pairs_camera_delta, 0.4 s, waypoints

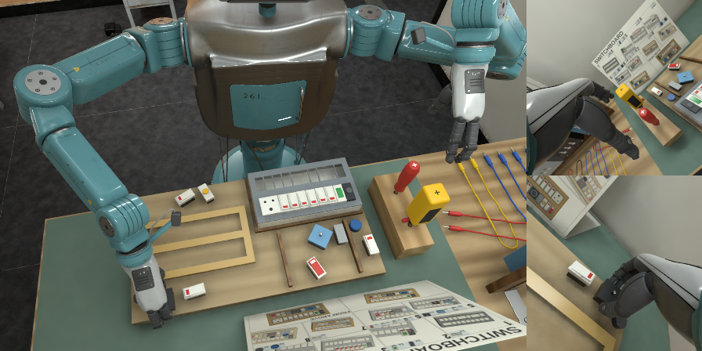R -206 258 776, 0 52 86, 25 83 -50, 43, tips 15 17 124, 21 75 126, 4 75 126. L 346 -83 723, 0 52 86, -9 -85 51, 96, tips 15 12 123, 21 -106 124, 4 -106 125. Camera 854, 0 -52 -86

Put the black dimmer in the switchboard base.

R: position x=+0 y=-13 z=-20 rotation rx=+0.1 ry=+0.2 rz=+0.1 grip=-19 thumb thumb_x=+4 thumb_y=+43 thumb_z=-16 index index_x=-1 index_y=-28 index_z=-9 middle middle_x=+0 middle_y=-15 middle_z=-5 | L: position x=+0 y=-1 z=-1
